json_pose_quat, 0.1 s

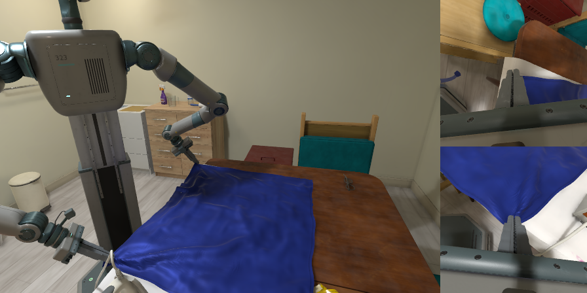R 417 -46 788, 13 70 -70, 98 -19 0, 2. L -138 504 795, 8 55 -83, 35 76 54, 2. Camera 1193 13 1446, -83 41 -36, 46 89 -4
{"right": {"position": [0.417, -0.046, 0.788], "rotation": [0.247, -0.711, -0.587, -0.298], "gripper": 0.002}, "left": {"position": [-0.138, 0.504, 0.795], "rotation": [0.014, -0.181, -0.939, -0.293], "gripper": 0.002}}

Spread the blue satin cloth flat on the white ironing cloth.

{"right": {"position": [0.419, -0.048, 0.786], "rotation": [0.243, -0.713, -0.589, -0.293], "gripper": 0.025}, "left": {"position": [-0.147, 0.500, 0.789], "rotation": [0.016, -0.176, -0.938, -0.298], "gripper": 0.014}}
